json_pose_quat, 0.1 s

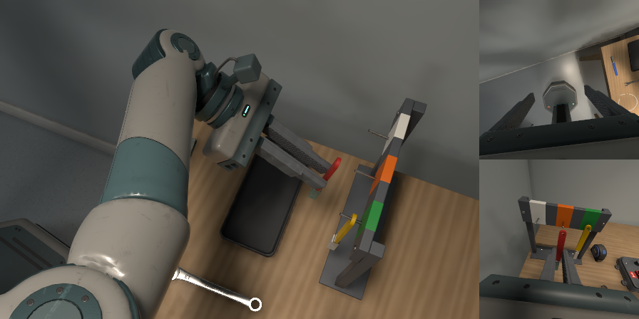R 580 -689 155, 14 -81 -57, -99 -17 -1, 15. L 519 -60 411, 0 0 -100, 0 -100 0, 128. Camera 323 -740 732, 34 25 -91, 54 -84 -3
{"right": {"position": [0.580, -0.689, 0.155], "rotation": [0.296, 0.677, -0.572, 0.357], "gripper": 0.015}, "left": {"position": [0.519, -0.060, 0.411], "rotation": [0.001, -1.000, -0.001, 0.001], "gripper": 0.128}}

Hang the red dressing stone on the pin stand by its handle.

{"right": {"position": [0.580, -0.692, 0.154], "gripper": 0.000}, "left": {"rotation": [0.000, -1.000, -0.001, 0.001]}}
